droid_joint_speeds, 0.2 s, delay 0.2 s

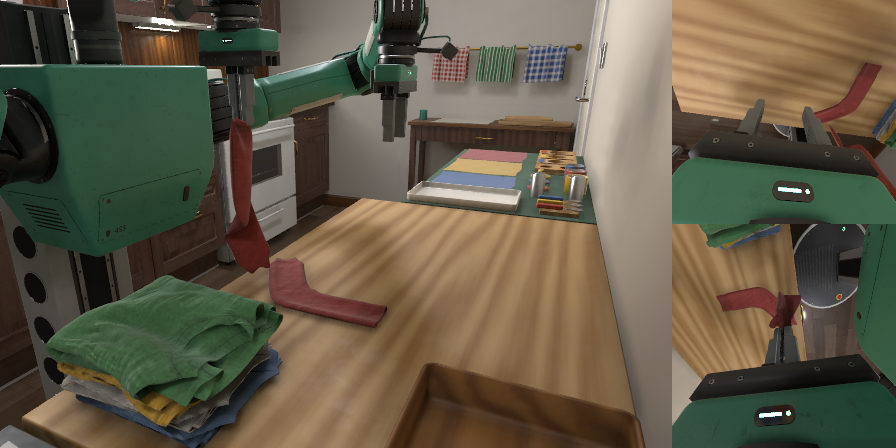R joints 130 19 -89 117 -50 85 7, 338 7 285, 0 0 -100, -100 1 0, 3. L joints 110 54 -85 113 110 -105 62, 492 259 239, 0 -1 -100, 0 -100 1, 56. Torso joints 502. Base. Camera 773 -576 352, -41 85 -32, 90 43 -1

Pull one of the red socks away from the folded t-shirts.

[0.01, -0.21, 0.03, -0.16, 0.01, -0.02, 0.06, 1.00, 0.00, 0.00, 0.00, 0.00, 0.00, 0.00, 0.00, 0.49, 0.000, 0.000, 0.000, 0.00]
